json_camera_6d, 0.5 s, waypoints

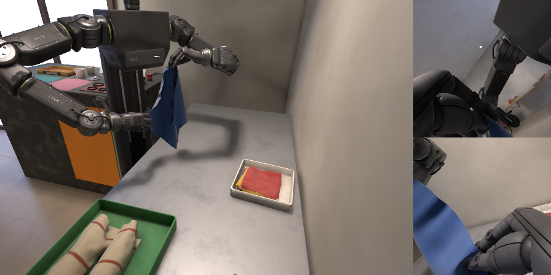R -222 -78 858, 29 -14 95, 96 4 -29, 0, tips 13 36 105, 19 44 106, 2 39 106, -10 38 102, -23 39 91. L -131 -266 860, -78 61 14, 59 65 48, 0, tips 11 -41 104, 20 -44 106, 1 -41 106, -10 -38 102, -23 -39 92. Base. Camera 1383, 3 -88 -48
{"right": {"position": [-0.222, -0.078, 0.858], "rotation": [-0.004, -0.989, -0.149, 0.957, 0.040, -0.286], "gripper": 0.000, "thumb": [0.013, 0.036, 0.105], "index": [0.019, 0.044, 0.106], "middle": [0.002, 0.039, 0.106], "ring": [-0.010, 0.038, 0.102], "little": [-0.023, 0.039, 0.091]}, "left": {"position": [-0.131, -0.266, 0.860], "rotation": [-0.197, -0.456, 0.868, 0.592, 0.651, 0.476], "gripper": 0.000, "thumb": [0.011, -0.041, 0.104], "index": [0.020, -0.044, 0.106], "middle": [0.001, -0.041, 0.106], "ring": [-0.010, -0.038, 0.102], "little": [-0.023, -0.039, 0.092]}, "base": [0.000, 0.000, 0.000]}

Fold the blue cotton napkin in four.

{"right": {"position": [-0.217, -0.079, 0.829], "rotation": [0.049, -0.999, -0.012, 0.819, 0.047, -0.571], "gripper": 0.000, "thumb": [0.016, 0.064, 0.092], "index": [0.015, 0.026, 0.098], "middle": [0.004, 0.032, 0.102], "ring": [-0.010, 0.038, 0.102], "little": [-0.023, 0.039, 0.091]}, "left": {"position": [-0.107, -0.243, 0.850], "rotation": [-0.356, -0.395, 0.847, 0.587, 0.610, 0.532], "gripper": 0.000, "thumb": [0.016, -0.065, 0.093], "index": [0.016, -0.027, 0.099], "middle": [0.004, -0.032, 0.101], "ring": [-0.010, -0.039, 0.102], "little": [-0.023, -0.039, 0.092]}, "base": [0.000, 0.000, 0.000]}
